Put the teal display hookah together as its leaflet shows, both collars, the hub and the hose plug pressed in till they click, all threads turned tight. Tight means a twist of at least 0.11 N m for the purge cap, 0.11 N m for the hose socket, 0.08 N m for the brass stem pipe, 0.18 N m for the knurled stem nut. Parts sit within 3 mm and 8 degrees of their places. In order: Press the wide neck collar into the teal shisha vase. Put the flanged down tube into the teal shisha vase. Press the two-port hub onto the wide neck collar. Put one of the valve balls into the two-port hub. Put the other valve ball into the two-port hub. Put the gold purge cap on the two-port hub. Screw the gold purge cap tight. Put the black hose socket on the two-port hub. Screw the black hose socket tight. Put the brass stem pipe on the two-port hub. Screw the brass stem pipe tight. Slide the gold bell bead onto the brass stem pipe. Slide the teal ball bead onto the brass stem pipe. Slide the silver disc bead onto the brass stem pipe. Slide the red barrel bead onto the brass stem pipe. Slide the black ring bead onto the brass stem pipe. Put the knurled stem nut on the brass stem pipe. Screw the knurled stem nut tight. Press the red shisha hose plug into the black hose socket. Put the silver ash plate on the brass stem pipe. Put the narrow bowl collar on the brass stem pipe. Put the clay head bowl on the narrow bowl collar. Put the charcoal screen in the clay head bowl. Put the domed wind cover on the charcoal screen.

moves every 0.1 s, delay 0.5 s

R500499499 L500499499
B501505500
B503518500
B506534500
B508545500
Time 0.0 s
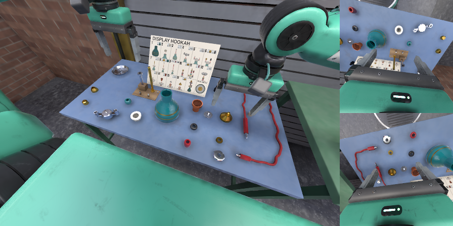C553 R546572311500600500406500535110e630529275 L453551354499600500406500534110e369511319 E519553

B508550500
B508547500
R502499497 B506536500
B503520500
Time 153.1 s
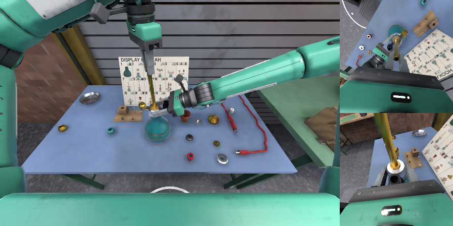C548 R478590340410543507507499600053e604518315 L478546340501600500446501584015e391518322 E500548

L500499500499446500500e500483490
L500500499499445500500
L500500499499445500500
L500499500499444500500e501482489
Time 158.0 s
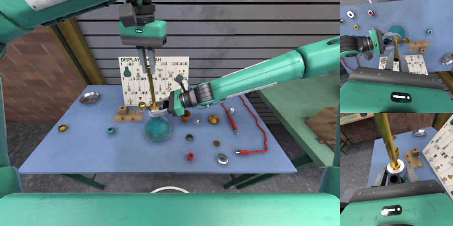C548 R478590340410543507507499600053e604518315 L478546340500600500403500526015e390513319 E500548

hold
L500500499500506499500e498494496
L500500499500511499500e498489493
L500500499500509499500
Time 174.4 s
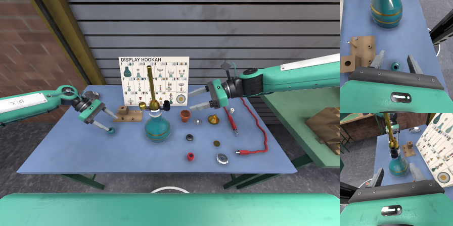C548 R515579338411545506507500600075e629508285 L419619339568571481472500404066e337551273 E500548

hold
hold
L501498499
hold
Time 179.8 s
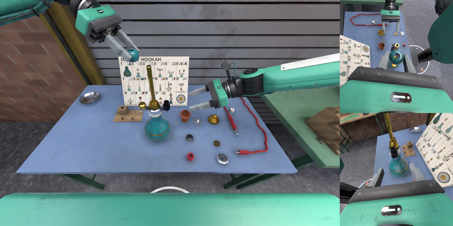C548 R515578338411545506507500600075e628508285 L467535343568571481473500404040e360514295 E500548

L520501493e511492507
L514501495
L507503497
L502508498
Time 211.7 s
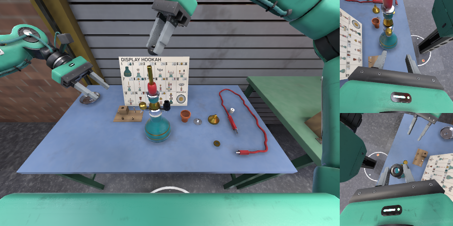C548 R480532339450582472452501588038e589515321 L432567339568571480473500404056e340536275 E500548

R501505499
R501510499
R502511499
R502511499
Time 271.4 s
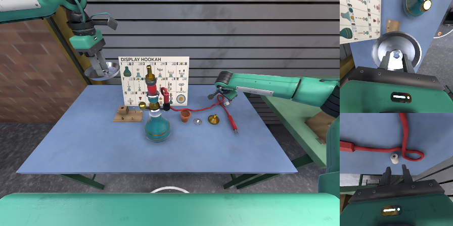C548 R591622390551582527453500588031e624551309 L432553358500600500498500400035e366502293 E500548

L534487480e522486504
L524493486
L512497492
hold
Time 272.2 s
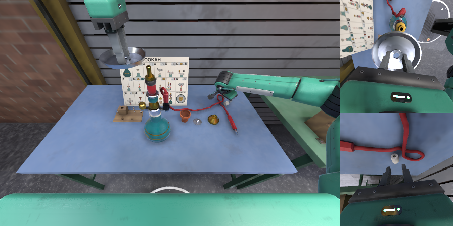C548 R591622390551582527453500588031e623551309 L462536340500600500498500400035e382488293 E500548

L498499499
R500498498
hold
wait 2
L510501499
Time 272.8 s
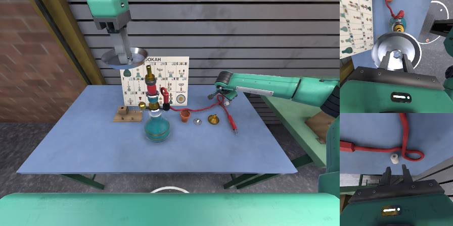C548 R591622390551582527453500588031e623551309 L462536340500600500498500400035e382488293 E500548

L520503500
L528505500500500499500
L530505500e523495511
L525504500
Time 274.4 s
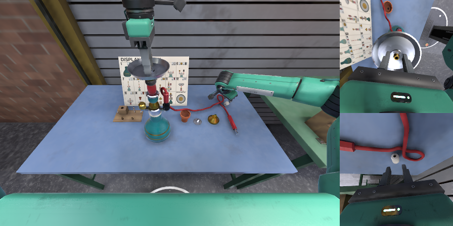C548 R591622390551582527453500588031e624551309 L477546340501600500498500400035e393488301 E500548

L499502499500500499500
hold
hold
L499499499
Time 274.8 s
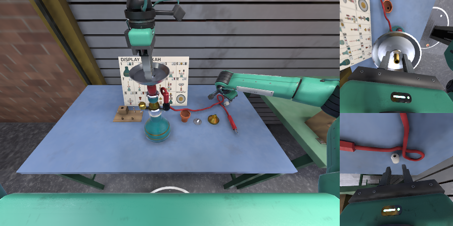C548 R591622390551582527453500588031e624551309 L478549340501600501498501400035e393489302 E500548

hold
hold
hold
R499510499 L499499499500500500511
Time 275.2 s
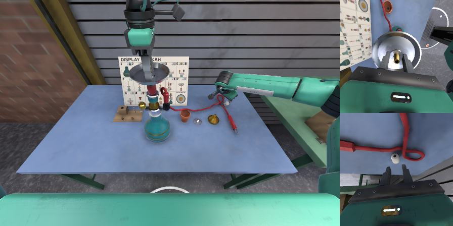C548 R591622390551582527453500588031e624551309 L477549340501600501498501400035e392489302 E500548

R499521499
R499525498
R499520498500500500468 L500498499
R499511498 L500487498
L497476498
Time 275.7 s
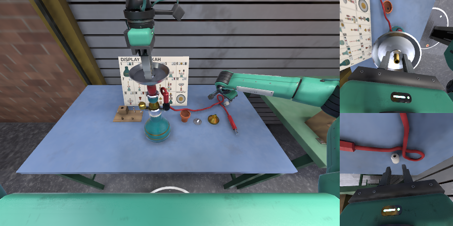C548 R591623390551582527453500588031e623552309 L477548340502600500498500400046e392489302 E500548

L483475499
L466480500e477502485
L452488500e467507482
R500503498 L446495499e462513482
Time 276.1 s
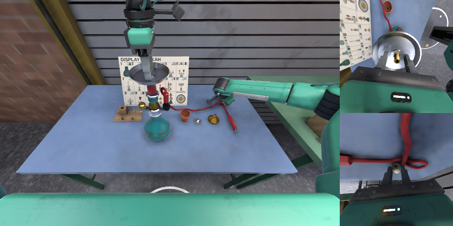C548 R591631390551581528453499588023e623555310 L477547340501600500498500400046e392489302 E500548

R499492498 L445499499e461517482
R496479496498500502500 L444499499500500501500e462518480
R484466491496500507500 L444498498e465519480
R472460486493499512500 L444498498e467520480
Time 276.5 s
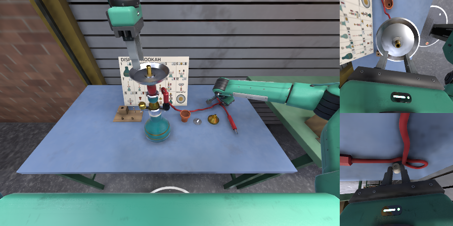C548 R591631390551581528453499588023e622555311 L465538341502600500498500400046e383489296 E500548

R465459484492499514500 L443499498e469521480
R464459484492500515500 L443500499e472522480
R463460483491500515500 L445499499e475522480
R463460482491500515500 L448499499e479520482
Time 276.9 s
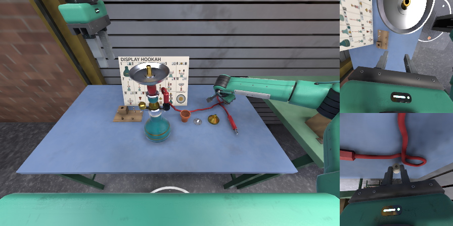C548 R588624388548584525453500588021e624552309 L442538340502600500498500400046e366497286 E500548

R463459483491500515500 L458499499
R464459483491500515500 L471499499
R464459483491499515500 L486498499
R464459483492499515500 L496498499
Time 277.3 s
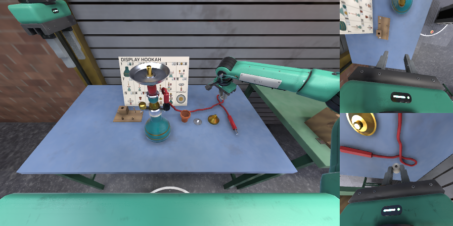C548 R573607382528595515453500588021e624546309 L418538341502600500498500400046e353506277 E500548

R464458482492500515500
R464458482491500515500e490490506
R465458483491500515500e488489507
R464458483492499515500
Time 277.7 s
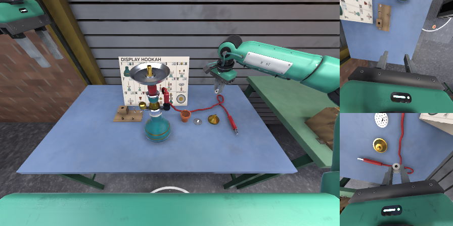C548 R558590375507600504452500588021e622542310 L405538341502600500498500400046e348512273 E500548

R464459483492500515500
R464458482491500515500 L501499499
R463459481491500516500
R462461481491499516500
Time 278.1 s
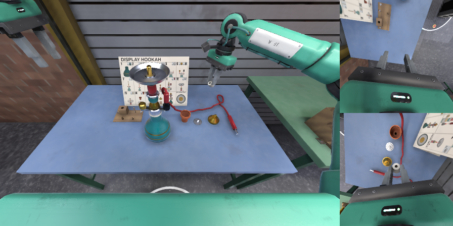C548 R542572369485599492452500588021e618537312 L404538341501600500498500400046e348512273 E500548

R460463480490499517500e486500509
R458465479489500518500e487503509
R457469478490500517500e485503510
R456473477491500515500
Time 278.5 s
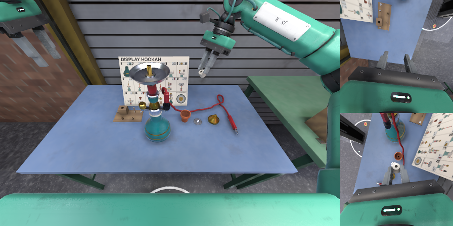C548 R526555362464591480452500588021e613535316 L404538341501600500498500400046e348512273 E500548

R454479476492500514500
R455484476493500513500
R464491481494500511500
R476495486496500508500
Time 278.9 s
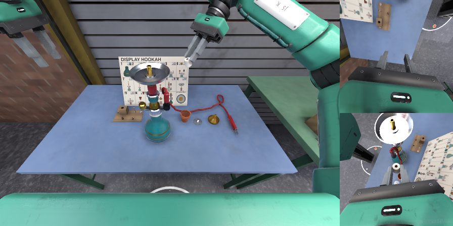C548 R508540354443576468452500587021e607535319 L404538341501600500498500400046e348512273 E500548

R489498493498500504500
R498498497
hold
hold
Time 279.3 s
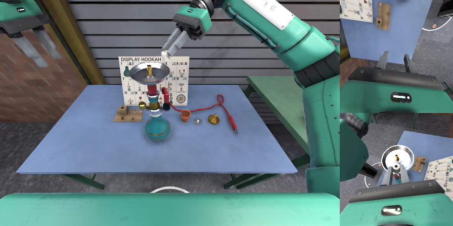C548 R489534345431561461451500587021e600538324 L404538341501600500498500400046e348512273 E500548

hold
hold
R502500499
L502498499
hold
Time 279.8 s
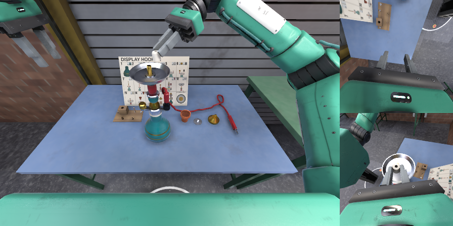C548 R486533344429558460451500587021e599539325 L404538341501600500498500400046e348512273 E500548

L502499499
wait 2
R494501495499500502500
R488503491
R486504490499500502500
R488503492499500502500e496501502
R494505495e499503501
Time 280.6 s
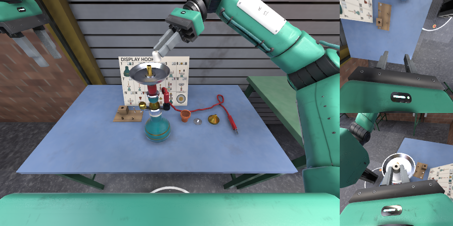C548 R486533344429558460451500587021e599539325 L405538341501600500498500400046e348512273 E500548

R499506498
R502509499
R502512499
R501516500
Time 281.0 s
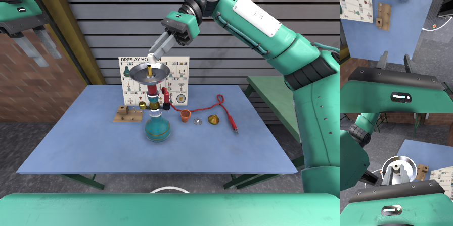C548 R481535341427555459451500587021e598541326 L405538341501600500498500400046e348512273 E500548

R500519500
R499519500
R500512499
R499514498
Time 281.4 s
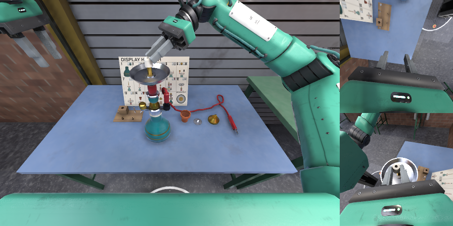C548 R480537341426553459451499587021e599543326 L405538341501600500498500400046e348512273 E500548

R499512498
hold
R499508498
R499506499
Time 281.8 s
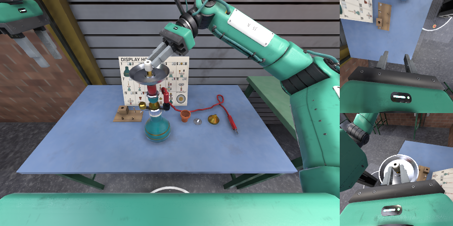C548 R481541341426553459451500587021e599545326 L405538341501600500498500400046e348512273 E500548

R499504499
hold
hold
hold
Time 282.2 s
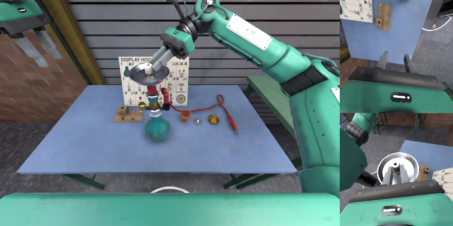C548 R481543341426553459451500587021e599547326 L405538341501600500498500400046e348512273 E500548

R500499499500500500500
hold
hold
hold
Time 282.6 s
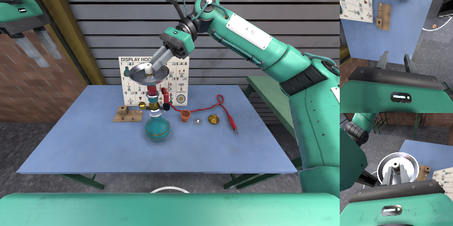C548 R481543341426554459451500587021e599546326 L405538341501600500498500400046e348512273 E500548

R501499498500500500500
hold
hold
hold
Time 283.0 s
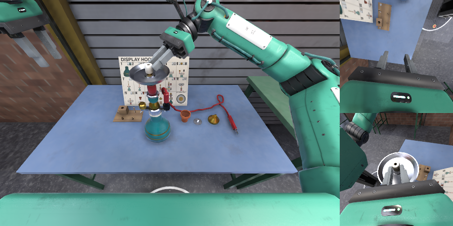C548 R481543341427554458451501587020e599546326 L405538341501600500498500400046e348512273 E500548

hold
R501499499
hold
hold
hold
R501499498500500500517
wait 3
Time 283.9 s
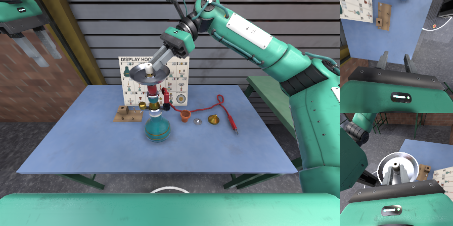C548 R481543341427554458451502587020e599546326 L405538341501600500498500400046e348512273 E500548

hold
hold
hold
hold
R509496504502500500500
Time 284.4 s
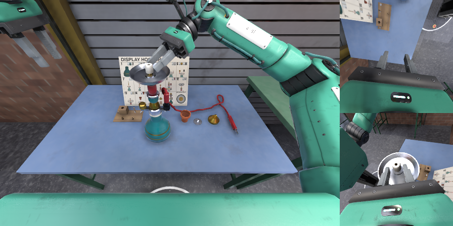C548 R481543341427554458451502587037e599546326 L405538341501600500498500400046e348512273 E500548

R520494508502501500540
R534497512502510498540
R544503514502519495535
R548511515503523494500
R545520514502524493500
R535530513501523494500e536498470
R525538512501522494500
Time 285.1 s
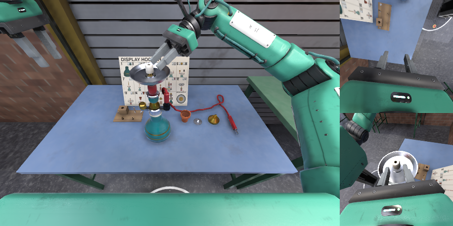C548 R486542343426555461453500588058e605545322 L405538341501600500498500400046e348512273 E500548

R517541510500523493500
R513541509499526492500
R511544509499529492500
R509549508498529492500
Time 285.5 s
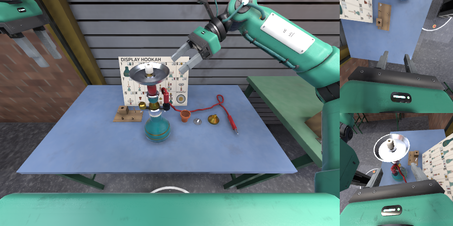C548 R505548350423563489486500599083e624544309 L405538341501600500498500400046e348512273 E500548

R507552508497528492500
R507553508496527493500
R506553507496526494500
R506553505496526494500e484507517
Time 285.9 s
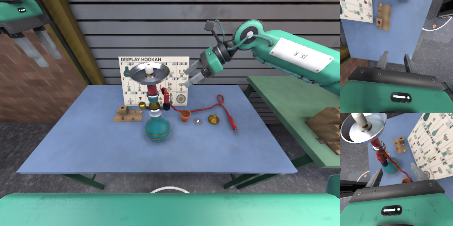C548 R512566354430570515522501598083e631543301 L405538341501600500498500400046e348512273 E500548

R505552505495525494500
R505549504495524495500
R505540503496519497500
R503526502498513498500
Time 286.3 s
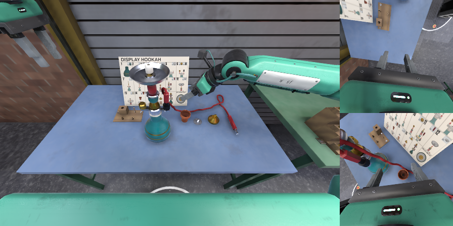C548 R515588358449578536559501581083e629544303 L405538341501600500498500400046e348512273 E500548

R502512500499507499500
R501503499
hold
hold
